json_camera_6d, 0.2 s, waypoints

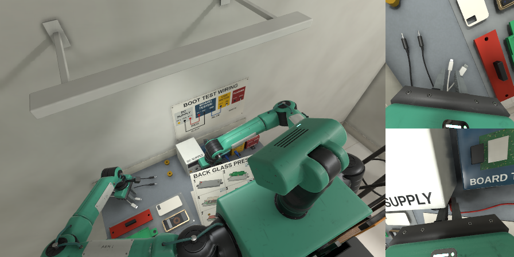R 70 225 1191, -15 63 77, 89 -26 38, 9. L -301 340 1130, 25 64 72, -17 76 -62, 23. Base. Camera 1108, -5 -64 -77
{"right": {"position": [0.070, 0.225, 1.191], "rotation": [-0.436, -0.736, 0.519, 0.888, -0.257, 0.381], "gripper": 0.009}, "left": {"position": [-0.301, 0.340, 1.130], "rotation": [0.953, -0.036, -0.302, -0.169, 0.764, -0.622], "gripper": 0.023}, "base": [0.000, 0.000, 0.000]}

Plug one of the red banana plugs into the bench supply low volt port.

{"right": {"position": [0.067, 0.220, 1.195], "rotation": [-0.436, -0.735, 0.519, 0.888, -0.258, 0.381], "gripper": 0.000}, "left": {"position": [-0.301, 0.340, 1.130], "rotation": [0.953, -0.036, -0.302, -0.169, 0.764, -0.623], "gripper": 0.023}, "base": [0.000, 0.000, 0.000]}
